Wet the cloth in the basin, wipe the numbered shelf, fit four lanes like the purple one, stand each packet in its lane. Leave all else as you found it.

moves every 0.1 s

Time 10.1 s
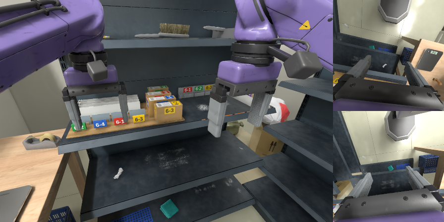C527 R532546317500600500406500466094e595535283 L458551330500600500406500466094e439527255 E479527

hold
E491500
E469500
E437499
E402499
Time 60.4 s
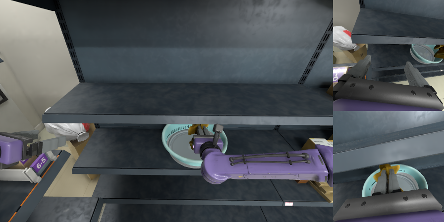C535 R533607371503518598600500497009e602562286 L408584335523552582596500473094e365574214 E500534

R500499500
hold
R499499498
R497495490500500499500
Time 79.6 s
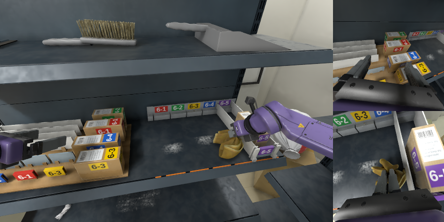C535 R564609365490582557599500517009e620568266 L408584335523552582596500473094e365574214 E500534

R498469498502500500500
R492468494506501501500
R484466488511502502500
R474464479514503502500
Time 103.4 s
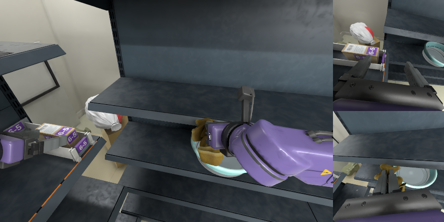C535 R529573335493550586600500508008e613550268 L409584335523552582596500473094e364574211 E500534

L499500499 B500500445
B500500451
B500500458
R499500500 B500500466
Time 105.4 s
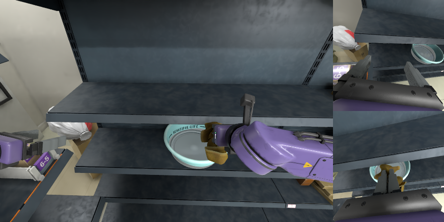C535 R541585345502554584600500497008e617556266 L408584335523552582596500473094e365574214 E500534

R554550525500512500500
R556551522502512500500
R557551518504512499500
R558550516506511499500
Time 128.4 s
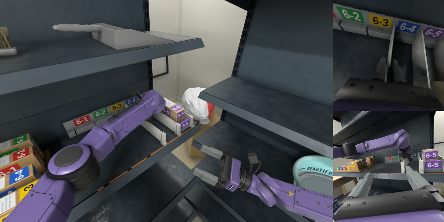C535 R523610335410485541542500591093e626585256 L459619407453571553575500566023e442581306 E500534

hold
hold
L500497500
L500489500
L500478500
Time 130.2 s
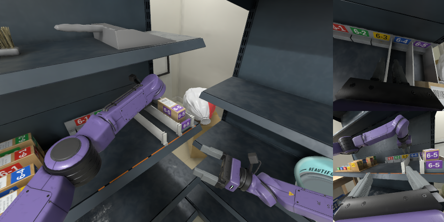C535 R523610335410485541542500591093e626585256 L459602407453571553575500566023e445573305 E500534

B500500548
L495501500 B500500545
B500500529
L502499499
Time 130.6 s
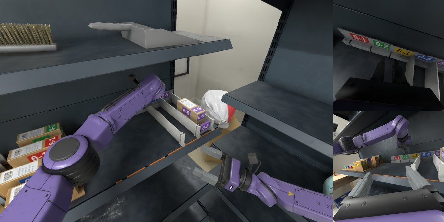C535 R524610335410485541542500591093e627585256 L458602407454571553575500566023e445573305 E500534

R503500499 L505499499
hold
hold
hold
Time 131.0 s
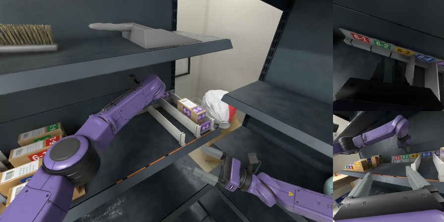C535 R523610335410485541542500591093e626585256 L459602407453571553575500566023e444573305 E500534

hold
hold
hold
L490497496500504500500
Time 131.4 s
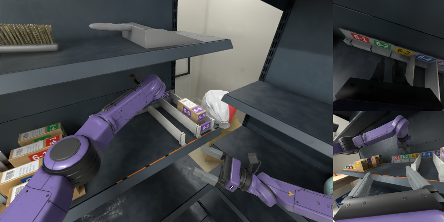C535 R523610335410485541542500591093e626585256 L459602407453571553575500566023e445573305 E500534

L478495492500509500500
L460491485500515500500
L447489478500520500500
L439487472500524500500
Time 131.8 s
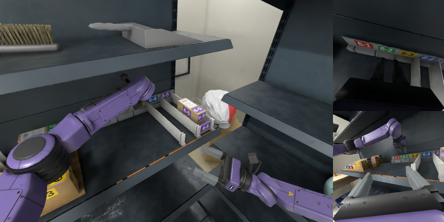C535 R523610335410485541542500591093e626585256 L450600404460571559583500556023e423572304 E500534

L437486467500525500500
L437486465500526500500
L437487464500526501500
L437488463500526501500
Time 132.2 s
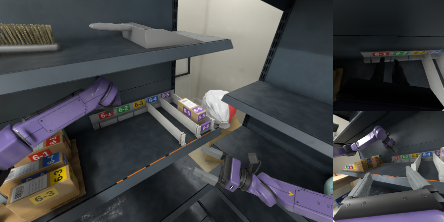C535 R524610335410485541542500591093e626585256 L430596394478570568595500531023e392574292 E500534

L437488462501525500500
L438489461501525500500
L439489460501525499500
L440490458501525500500
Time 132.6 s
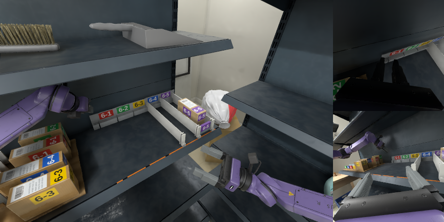C535 R524610335410485541542500591093e626585256 L411592383496570572600500505023e373577273 E500534

L440490457502524499500
L441492455502524499500
L441493454502523499500
L442495452502523499500
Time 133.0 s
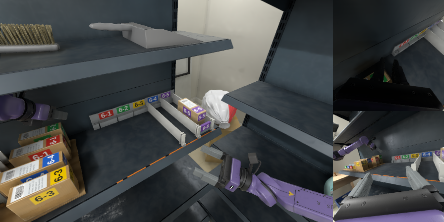C535 R524610335410485541542500591093e626585256 L392590369516568571598500479023e364579253 E500534

L443497451502523499500
L444499450501523499500
L445501449501523499500
L446504447501523498500
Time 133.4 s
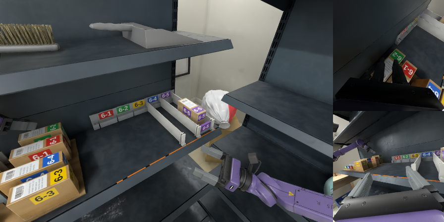C535 R524610335410485541542500591093e626585256 L375589354533567566590500456023e362579238 E500534

L447506446502522498500
L448508445502522498500e501499479
L449510444502521498500e502497486
L449512443502521498500
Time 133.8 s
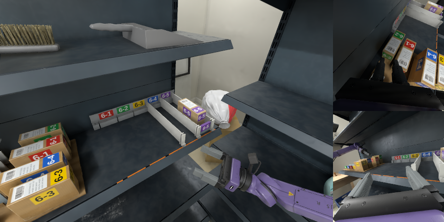C535 R524610335410485541542500591093e626585256 L358592337549565558577499436023e362580231 E500534

L450514442502520498500
L452515443502520498500
L456516445502518498500
L464514453502515498500
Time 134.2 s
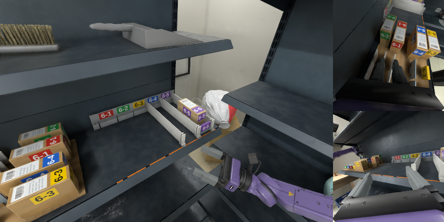C535 R524610335410485541542500591093e626585256 L342596320561563548562500421023e362579230 E500534

L473511464501512499500
L484506478
L492503489
hold
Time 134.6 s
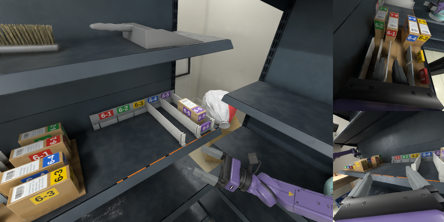C535 R524610335410485541542500591093e626585256 L335599310567561542553500415023e362579233 E500534

hold
hold
hold
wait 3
L499504499498500503500
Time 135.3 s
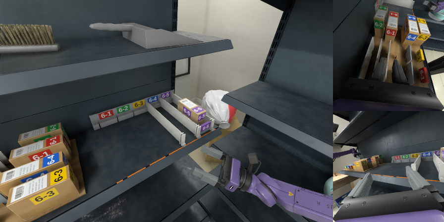C535 R524610335410485541542500591093e626585256 L335599310567562542553500415023e362579233 E500534

L498508498496500506500
L498515498494500509500
L498520498494500509500
L498527499
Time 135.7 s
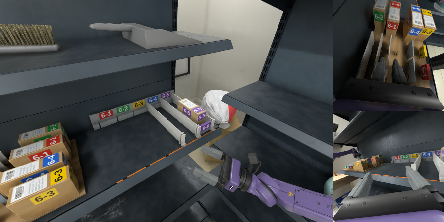C535 R523610335410485541542500591093e626585256 L334604310561570538553500415023e361579232 E500534

L499531499
L499531500
L500526500
L500516500
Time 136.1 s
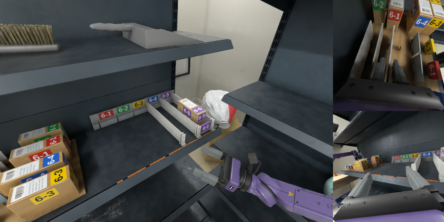C535 R524610335410485541542500591093e626585256 L334613310560571537553500415023e362580231 E500534

hold
L500503499
hold
hold
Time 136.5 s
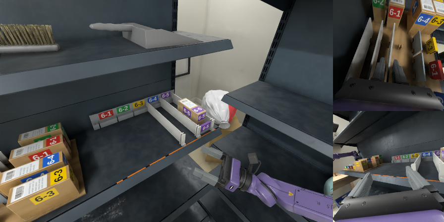C535 R524610335410485541542500591093e626585256 L334614309560571537553500415023e362580231 E500534

L500500500500500500477
hold
hold
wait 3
L500490501
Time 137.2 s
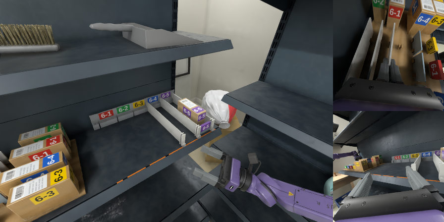C535 R524610335410485541542500591093e626585256 L334614309560571537553500415008e362580231 E500534

L500480500
L504471496501499500500
L510466491501497499500e502494482
L521459485502495497500e504493466
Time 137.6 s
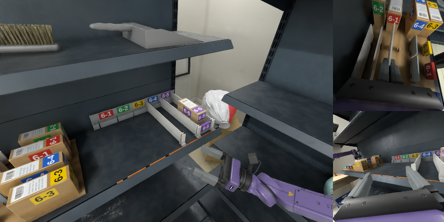C535 R524610335410485541542500591093e626585256 L335608309560571538554500416008e362579229 E500534

L530454481502493496500
L538454481503491495500
L544459483504490495500
L551466486505489494500
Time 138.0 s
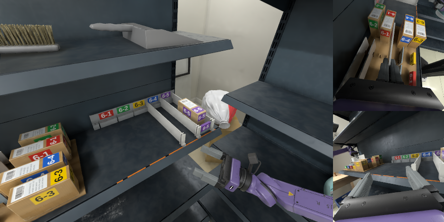C535 R523610335410485541542500591093e626585256 L345594303559567546561500421008e364579215 E500534

L559471490505488494500e518517451
L566478495505488495500e519519456
L571483501505487495500e520521460
L574489507504488496500
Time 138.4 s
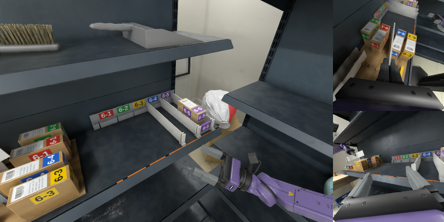C535 R524610335410485541542500591093e626585256 L364586301555562557571501430008e369584201 E500534

L574493513503488497500
L573496518502488498500
L572497523501488498500e503507496
L571497527501489499500
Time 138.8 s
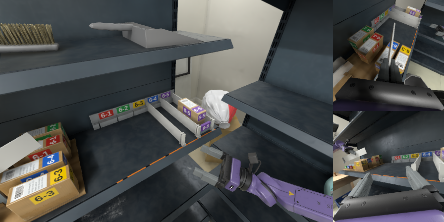C535 R524610335410485541542500591093e626585256 L387584305548559565580501441008e373589195 E500534

L569498530500489499500
L568498533499490500500
L566499536498489500500
L564500539497489500500
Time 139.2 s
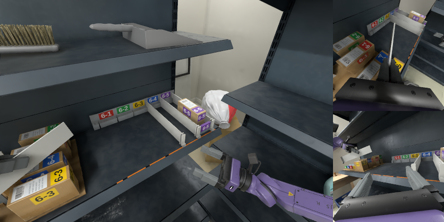C535 R523610335410485541542500591093e626585256 L408584315540560570587500451008e368587203 E500534

L563501542497489500500
L561501545497488500500
L560502547496488500500
L557504549496487499500
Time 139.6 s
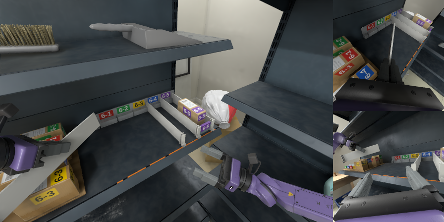C535 R523610335410485541542500591093e626585256 L427585328531563571592498462008e362580227 E500534

L555505551496485499500e511491609
L553507554496484500500e524495609
L550509556496482500500
L546513558497480500500
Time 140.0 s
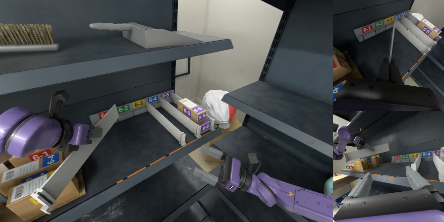C535 R524610335410485541542500591093e626585256 L443586344519567572597496478008e367577261 E500534

L542516560497478501500
L537519561497476501500
L532520561497475502500
L528523560498475502500
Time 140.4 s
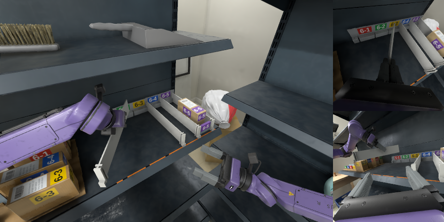C535 R523610335410485541542500591093e626585256 L455592363501570571600496502008e383574285 E500534

L524524558499474502500
L521524556499474502500
L518524555500474502500
L516524553500475502500
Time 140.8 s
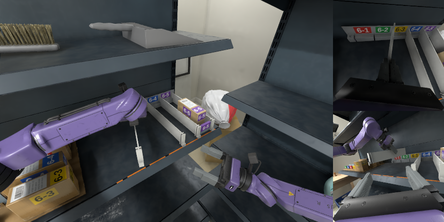C535 R523610335410485541542500591093e626585256 L462600381480571567595499530008e404572299 E500534

L515523549500476502500
L513519540500480501500
L510515529501484501500
L506508517
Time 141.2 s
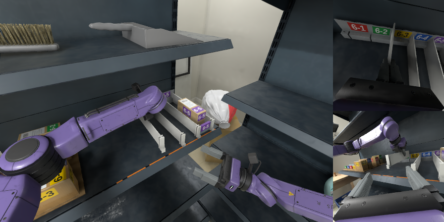C535 R523610335410485541542500591093e626585255 L467606395464572560586500552008e424573305 E500534

hold
L500501503
L500500501
hold
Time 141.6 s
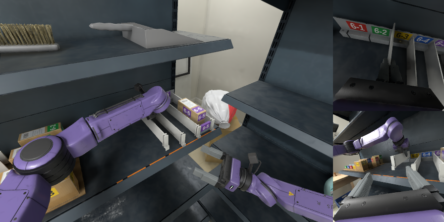C535 R524610335410485541542500591093e626585256 L467607397461570559584500555008e429574306 E500534

hold
hold
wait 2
L499506502
L498512503
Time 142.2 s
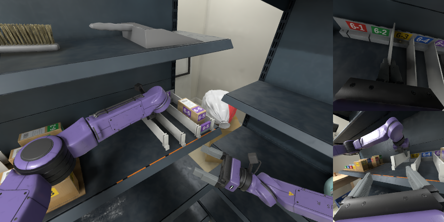C535 R523610335410485541542500591093e626585256 L467607397461570559584500555008e429574306 E500534

L498518503
L498521501
L499521500
L500520499
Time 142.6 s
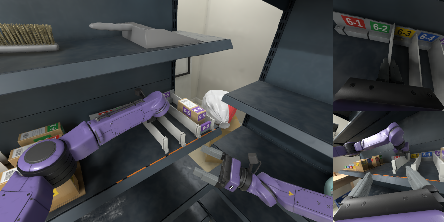C535 R523610335410485541542500591093e626585256 L467613398461570559584500555008e429577306 E500534

L500517500
L500514500
L500510500
hold
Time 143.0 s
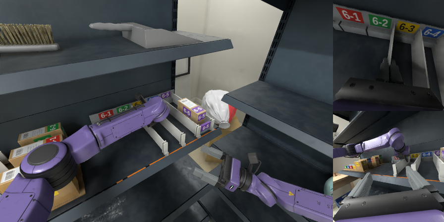C535 R523610335410485541542500591093e626585256 L467618398461571559584500555008e429580306 E500534

hold
hold
L500501500500500500515
hold
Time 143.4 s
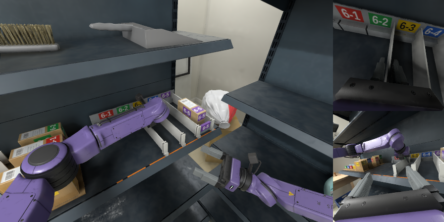C535 R523610335410485541542500591093e626585256 L467619398461571559584500555023e429580306 E500534

hold
hold
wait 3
L500490500
L500479500
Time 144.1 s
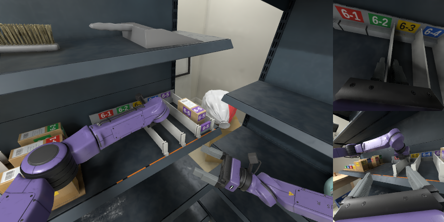C535 R523610335410485541542500591093e626585256 L467618398461571559584500555023e429580306 E500534

L501469500e503487500
L500467500e503488500
L495472497500502500500e491489498
L486478494500506500500e474491496
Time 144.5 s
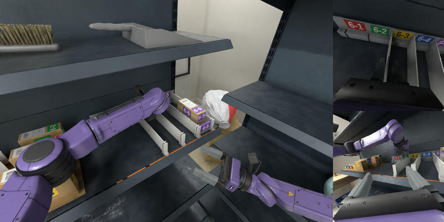C535 R523610335410485541542500591093e626585256 L466608398462571560584500554023e429576306 E500534

L472480489500512500500e450494491
L460477484500517500500
L449476479500521500500
L443476476500524500500
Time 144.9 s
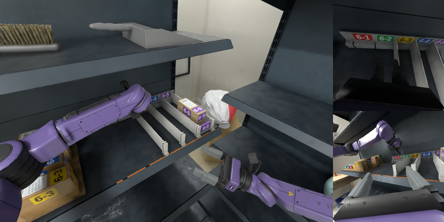C535 R524610335410485541542500591093e626585256 L455601393473571566592500538023e411574302 E500534

L440478473500525501500
L439481471500525501500
L438484469501524501500
L438486468501523500500
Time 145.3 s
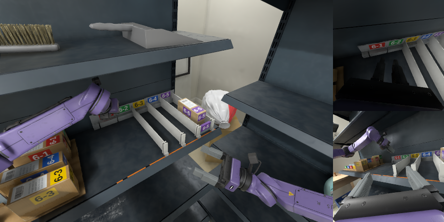C535 R524610335410485541542500591093e626585256 L435596384491570571599500512023e387576288 E500534

L438488467501523500500
L438489466501523500500
L438490466501522500500
L438490465501522500500
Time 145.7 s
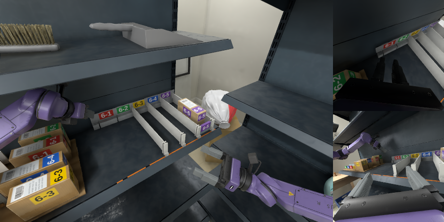C535 R524610335410485541542500591093e626585256 L416592374508569572599501488023e371578269 E500534

L438491464501521499500
L439492462501521499500
L439493462501521499500
L439495461501521499500
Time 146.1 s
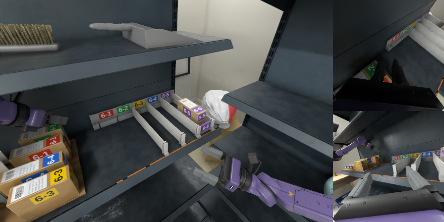C535 R524610335410485541542500591093e626585256 L397590362525568569594500466023e363579250 E500534

L439498461501521499500
L440500460501521500500
L440502460500520500500
L440504459500520500500
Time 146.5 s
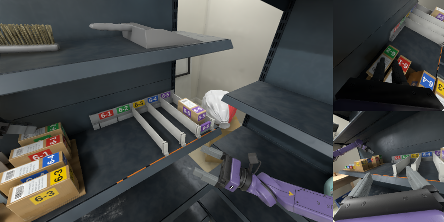C535 R524610335410485541542500591093e626585256 L377590350540568562584500446023e362579238 E500534

L440506459499520501500
L441509459499520501500
L441513458498520501500
L442516459498520502500
